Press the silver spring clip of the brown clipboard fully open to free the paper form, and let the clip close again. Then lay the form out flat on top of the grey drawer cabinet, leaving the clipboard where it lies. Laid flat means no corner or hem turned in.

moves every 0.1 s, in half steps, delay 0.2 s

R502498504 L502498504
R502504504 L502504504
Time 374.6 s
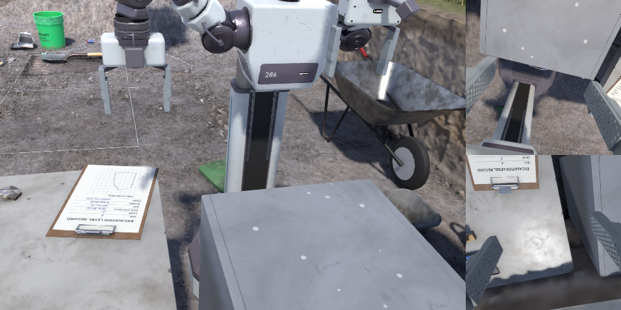C531 R457588431500600500597500523104e444509492 L563564436500600500403500477104e584497507

R502516504e502520495 L502518504e498522494
R501534502e504536494 L502534504e498540494
R503548501e502548495 L503548503e498552494
R503552501e500550494 L503552501e500550494
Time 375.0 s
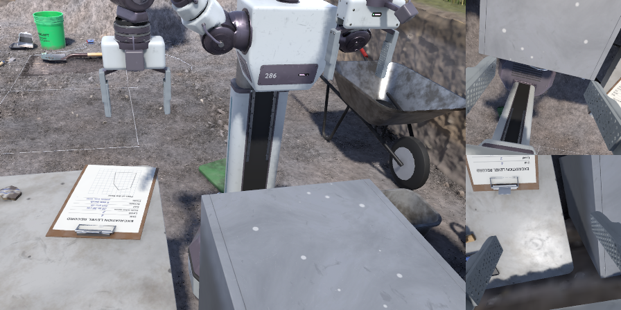C531 R457590432500600500597500523104e443510492 L563566436500600500403500477104e584498507

R502550504e498550494 L502552504e500550494
R502544504e500548496 L502544504e498548494
R502538504e503544497 L502540504e498548494
R502530504e507540497 L503530503e494548496
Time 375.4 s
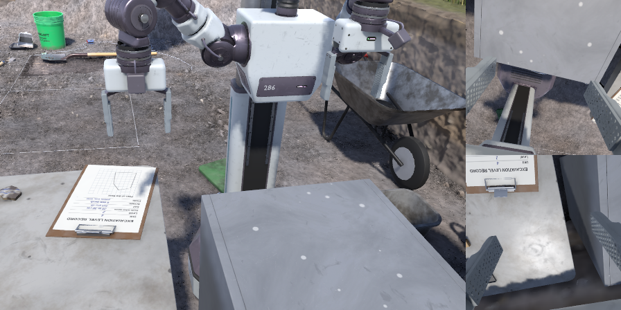C531 R457601431500600500597500523104e443520492 L563577436500600500403500477104e584507507

R502514504e510526498 L502516504e494534496
hold
hold
hold
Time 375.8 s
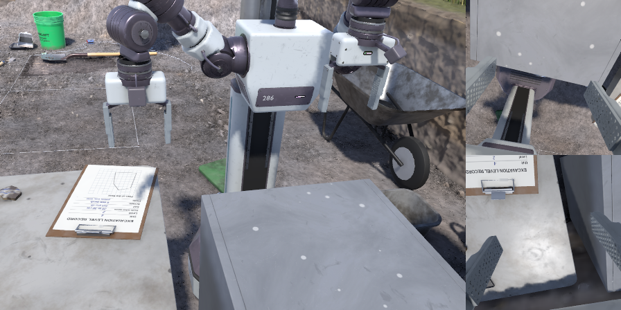C531 R457606431500600500597500523104e444528492 L563582436500600500403500477104e584516507

hold
hold
R475522502501488497491e494504500 L511502511500498500500
R447546503500476496482e480516500 L519502520500496500500
R431562505502468495500 L525502524500494500500
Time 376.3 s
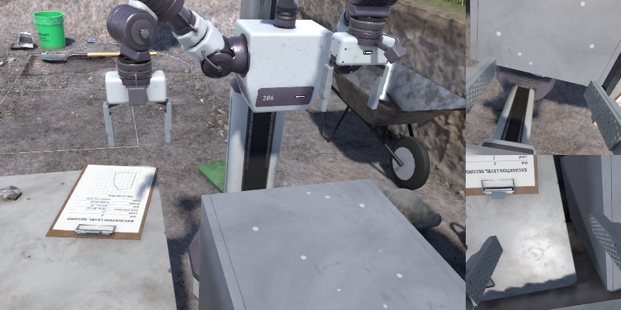C531 R457606431500600500597500523104e444527492 L563582436500600500403500477104e583516508

R433566507500464496481 L526502526500492500500
R440566506501462497500 L529504527500492500500
R446564506499462498493 L531504528500492500500
R453562507500462500500 L534504529500492500500
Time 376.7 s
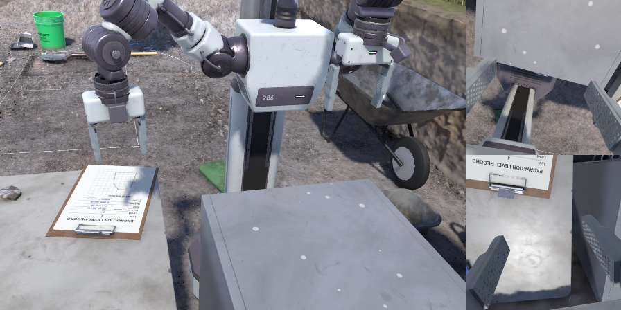C531 R444617432504600502591496542080e438532492 L567583440500600500404500473104e587513511

R458560509500462500495 L535504531500492500500
R467558510498462501500 L533504532500492500500
R473556509497462503500 L533506532500492500500
R477552508493462505500 L536506533500492500500
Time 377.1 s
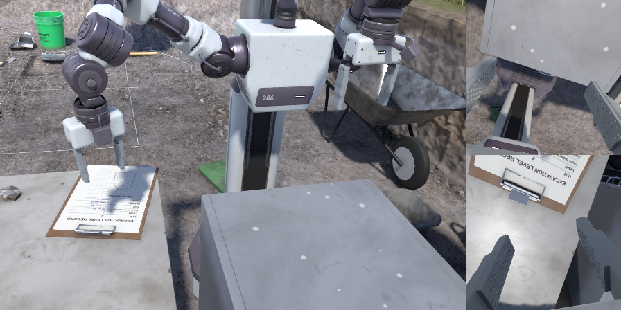C531 R434631432504600504576495565069e434538490 L574584445500600500405500468104e593510515

R479548507492462506495 L536504533500492500500
R483546505488464507500 L536504533500490500500
R484544504486466508500 L533504532500490500500
R486544504484466509500 L535504531500492500500e534498514
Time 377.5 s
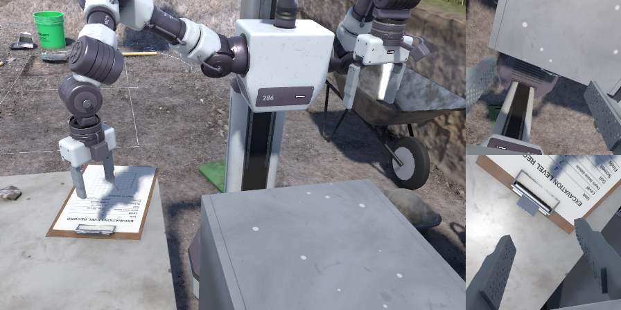C531 R429642434501600501556499583064e430543491 L580586451500600500407500463104e600507520

R488544503483466507500 L533504532500492500500e539500510
R492540501483466505500 L532504530500492500500e540502507
R494540502483466505497 L531506528500492500500e539504505
R497536503484468504500 L531504526500492500500e538506503
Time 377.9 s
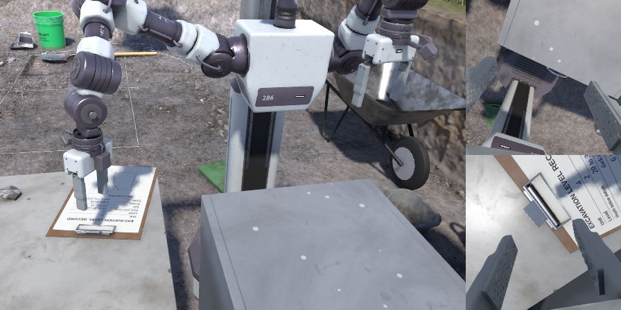C531 R426652434497599490534510594064e424548495 L587586457500600500410500457104e607506525

R499532503484472503500 L529504527500494500500e536508504
R500526500484474503500 L526504526500494500500e532506504
R501522502486478502500 L523504523500494500500e526506504
R501512502492486501500 L514502513e513502501
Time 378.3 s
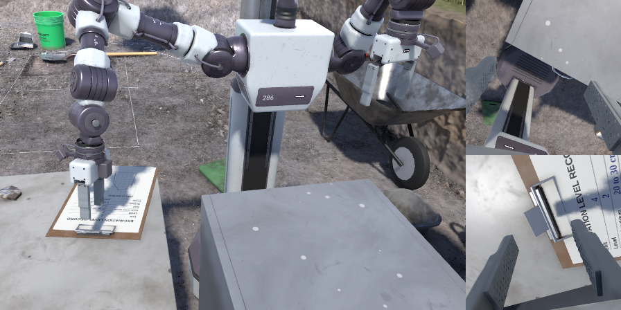C531 R425660434498598478512522597061e418554500 L593588462500600500412499452104e616507527

Le503502497
hold
hold
L502498504
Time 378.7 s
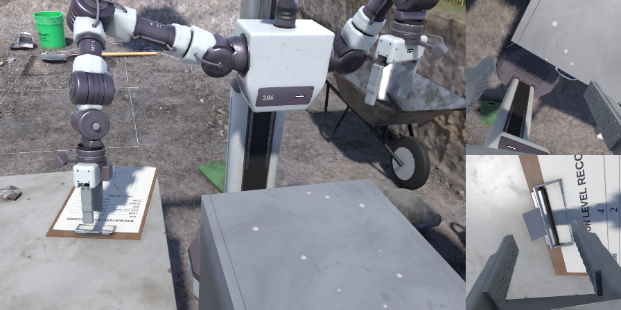C531 R425663434500596472501528596061e416557504 L596588465500600500413499450104e620508528

hold
hold
R502496506 L504498505
L505496507
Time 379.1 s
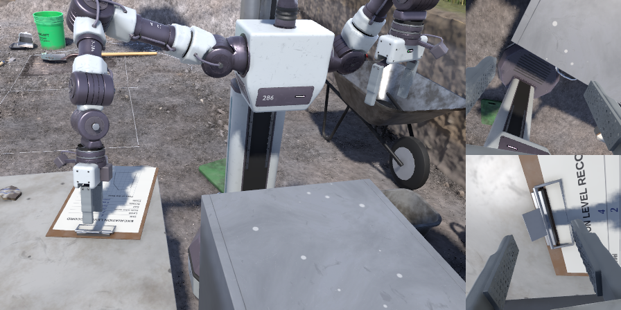C531 R424663434500596472501528596061e416557504 L596588465500600500413500450104e620508528

R502496504
L502498504
hold
hold
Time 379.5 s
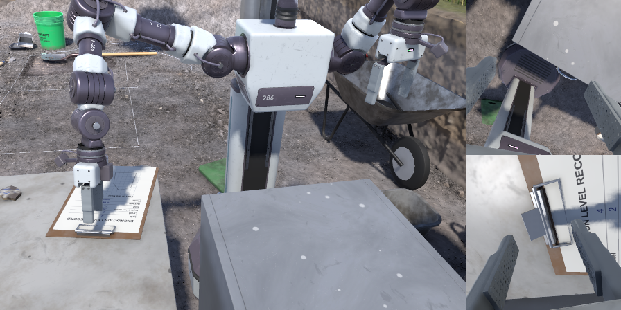C531 R425663434500596472501528596061e416557504 L596588465500600500413500450104e620508529

R502514506
R503530507498502501500
R503538507
R502532504
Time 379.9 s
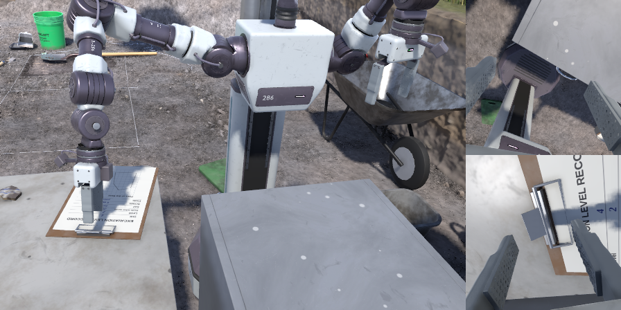C531 R425663434500596472501528596061e416557504 L596588465500600500413500450104e620508529

R501524502
R501520502502500499500
R501516502504500498500
R502522504508500499505e505516476
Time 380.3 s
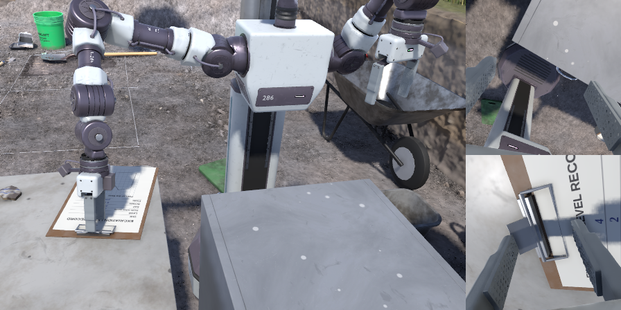C531 R425671435499596471502529596061e414563503 L596588465500600500413500450104e620508529

R501526508515500500500e508516468
R501528513520500500500e511512465
R501532513519500499500
R501534513519500499500
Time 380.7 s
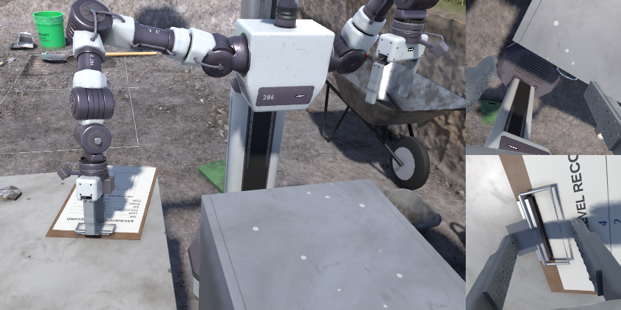C531 R425672434499597474502526597063e415564500 L596588466500600499413499450104e620508528

R501536513519500499500
R501540513519500499500
R501542513519500499500
R502542514517500499500
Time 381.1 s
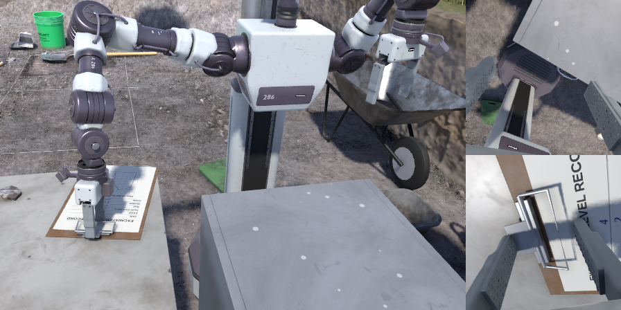C531 R425673434499598482502518598065e417564494 L597588466500600499413499450104e620508528

R500542515
hold
R500542515
hold
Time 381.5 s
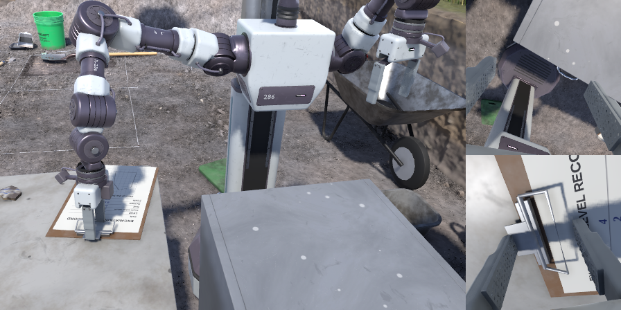C531 R425673434499599487502513599064e420564490 L597588466499600499413499450104e620508528

hold
R500540520514500496504
R500540526516500497509
R502538530
R501536532519500499517
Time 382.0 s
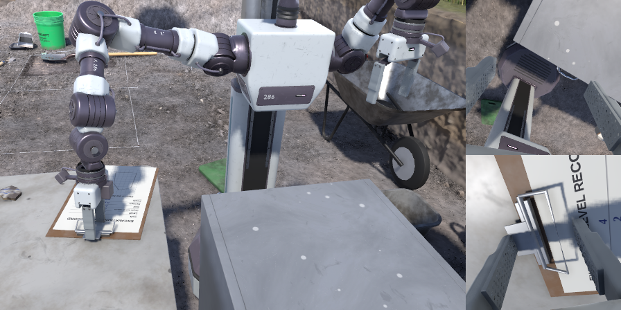C531 R425673434499599487502513599064e419564491 L597588466499600499413499450104e620508528

R502536536
R501534539521498498523
R502534540521498498500
R501534539521498498524
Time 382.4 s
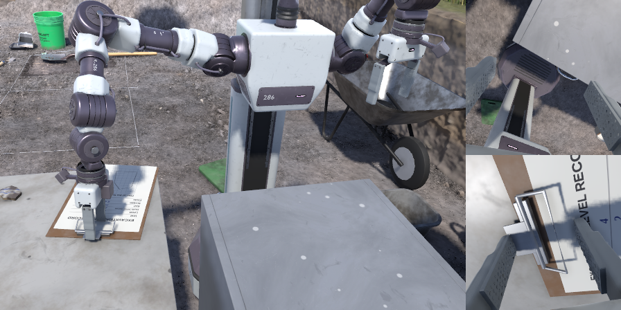C531 R425673434499599488503512599069e419563491 L597588465499600500413499450104e620508528

R500534537521498498500
R501534532518498497518
R498530527512498497500
R499526522506498498500
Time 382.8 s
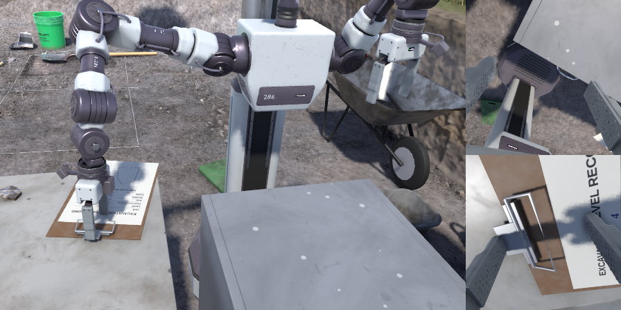C531 R425672438499600491503509600096e419563492 L597588466499600499413499450104e620508528

R499518518497498499500
R499512518493498499500
R500508515488498498500
R500504511485498500500
